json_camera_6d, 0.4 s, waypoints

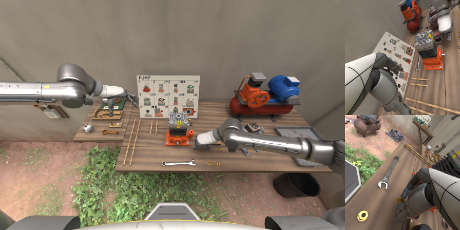R 161 200 718, 0 65 76, -100 -5 4, 3, tips 17 37 122, 19 65 123, 7 47 71, -11 45 63. L -234 -26 602, 0 66 75, -79 47 -41, 104, tips 9 10 133, 25 -111 135, 7 -113 136, -11 -113 132. Base. Head 0 49. Camera 717, 0 -66 -75
{"right": {"position": [0.161, 0.200, 0.718], "rotation": [-0.066, 0.759, -0.647, -0.998, -0.050, 0.042], "gripper": 0.003, "thumb": [0.017, 0.037, 0.122], "index": [0.019, 0.065, 0.123], "middle": [0.007, 0.047, 0.071], "ring": [-0.011, 0.045, 0.063]}, "left": {"position": [-0.234, -0.026, 0.602], "rotation": [0.618, 0.594, -0.515, -0.786, 0.466, -0.406], "gripper": 0.104, "thumb": [0.009, 0.010, 0.133], "index": [0.025, -0.111, 0.135], "middle": [0.007, -0.113, 0.136], "ring": [-0.011, -0.113, 0.132]}, "base": [0.000, 0.000, 0.000], "head": [0.001, 0.850]}

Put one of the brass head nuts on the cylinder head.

{"right": {"position": [0.142, 0.134, 0.666], "rotation": [0.461, 0.669, -0.582, -0.887, 0.351, -0.299], "gripper": 0.000, "thumb": [0.017, 0.043, 0.120], "index": [0.020, 0.058, 0.120], "middle": [0.007, 0.048, 0.068], "ring": [-0.011, 0.046, 0.060]}, "left": {"position": [-0.234, -0.026, 0.603], "rotation": [0.618, 0.593, -0.516, -0.786, 0.466, -0.405], "gripper": 0.103, "thumb": [0.009, 0.010, 0.133], "index": [0.025, -0.112, 0.135], "middle": [0.007, -0.113, 0.136], "ring": [-0.011, -0.113, 0.132]}, "base": [0.000, 0.000, 0.000], "head": [0.002, 0.850]}
